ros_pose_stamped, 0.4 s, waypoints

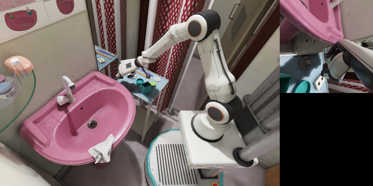R 502 -477 759, 8 -41 -91, 98 19 0, 13, tips 24 42 155, 25 91 156, 9 62 106, -14 57 93, -30 56 84. Base. Camera 478 379 1572, -8 -65 -75, -100 4 7
pose: {position: {x: 0.5016, y: -0.4767, z: 0.7592}, orientation: {x: 0.622, y: 0.753, z: -0.136, w: 0.167}}
gripper: {position: 0.0127}
thumb: {thumb_x: 0.0241, thumb_y: 0.0422, thumb_z: 0.1550}
index: {index_x: 0.0248, index_y: 0.0908, index_z: 0.1563}
middle: {middle_x: 0.0088, middle_y: 0.0617, middle_z: 0.1055}
ring: {ring_x: -0.0139, ring_y: 0.0572, ring_z: 0.0934}
little: {little_x: -0.0299, little_y: 0.0556, little_z: 0.0842}
base: {forward: 0.0000, left: 0.0000, turn_left: 0.000}

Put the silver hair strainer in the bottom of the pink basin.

pose: {position: {x: 0.4791, y: -0.4566, z: 0.7622}, orientation: {x: 0.462, y: 0.860, z: -0.101, w: 0.191}}
gripper: {position: 0.0126}
thumb: {thumb_x: 0.0240, thumb_y: 0.0423, thumb_z: 0.1550}
index: {index_x: 0.0244, index_y: 0.0904, index_z: 0.1565}
middle: {middle_x: 0.0087, middle_y: 0.0620, middle_z: 0.1057}
ring: {ring_x: -0.0140, ring_y: 0.0573, ring_z: 0.0929}
little: {little_x: -0.0302, little_y: 0.0554, little_z: 0.0840}
